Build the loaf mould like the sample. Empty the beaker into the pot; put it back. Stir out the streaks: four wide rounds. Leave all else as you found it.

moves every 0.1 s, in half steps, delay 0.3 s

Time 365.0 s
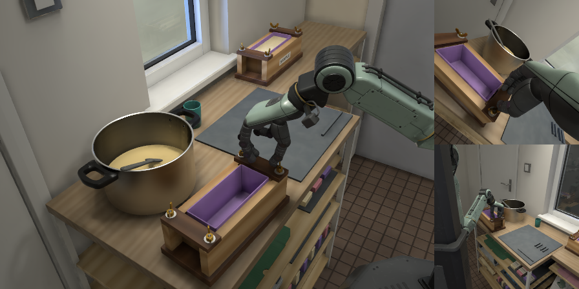C537 R520643430500600500409500542028t523535648i531582650m508582650r487549580e628621414

R504502465500478500500t500493501
R493502465500478498500t501493501
R482500469498480498500t503495501
R473500476498480500500t504497501
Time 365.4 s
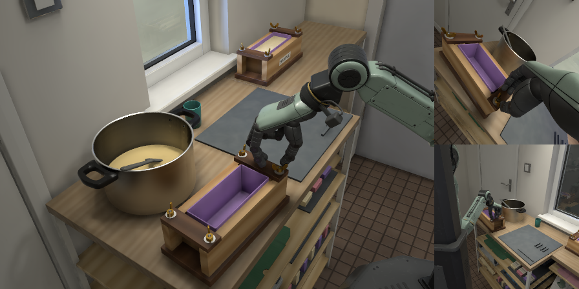C537 R526643426500600500404499527029t516534648i531582650m508582650r487549580e634622414

R469500487500478500500t505500501
R469500500500478500500t505503500
R474498513498480500500t504506500
R479500520498480500500t502508499
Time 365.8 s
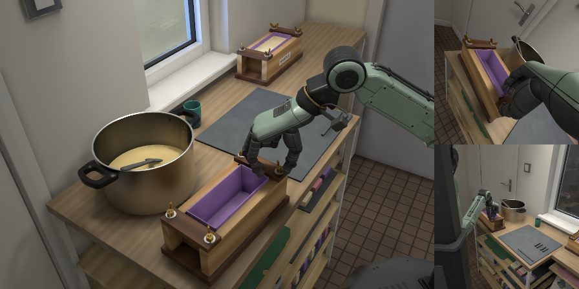C537 R522643420500600500401500510038t516525649i531582650m508582650r487549580e631622414

R491500526500478502500t499508499
R503500528500478502500t496507498
R517500523500478500500t495505499
R526500518500478500500t494502499
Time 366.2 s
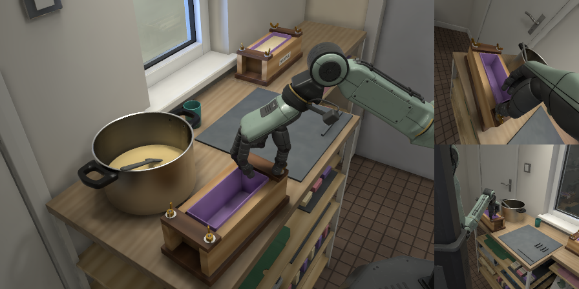C537 R517643421501600500400501494037t524526650i531582650m508582650r487549580e624621415

R532502508500478500500t495498500
R536502495500478498500t496495501
R531502482500478498500t497493501
R525502473500478500500t499492502
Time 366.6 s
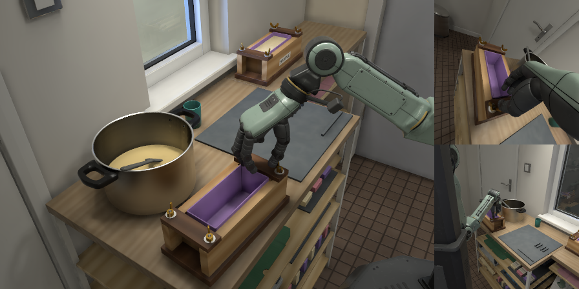C537 R519643425500600500403500477026t521537648i531582650m508582650r487549580e623621417

R514502467500478500500t501493501
R504500465500478500500t504494501
R490498465500478498500
R481500473500480498500t506500500
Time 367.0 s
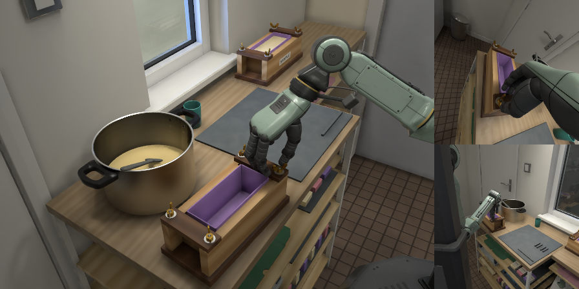C537 R526643423500600500408500461030t515532648i531582650m508582650r487549580e627621416

R474500482500480500500t505503500
R473500495498478500500t504506500
R475498507498478500500t502507499
R479498516500478500500t499508499
